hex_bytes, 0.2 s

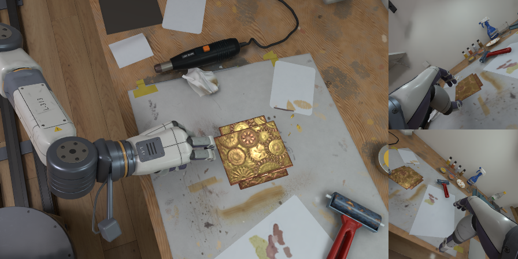R 78 476 -113, 0 100 0, 95 0 31, 96, tips 15 -12 123, 21 106 124, 4 106 125, -13 107 122, -28 104 102. L 35 591 161, 50 85 16, -80 53 -27, 44, tips 15 -17 124, 24 -76 125, 6 -76 125, -10 -40 66, -21 -39 60. Camera 694, 6 94 35, 100 -6 0

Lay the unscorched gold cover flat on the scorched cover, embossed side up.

800800800800800800000800800800800800800800800800800800800800800800803814775800800800870800800800800800800800800800800800800800800800
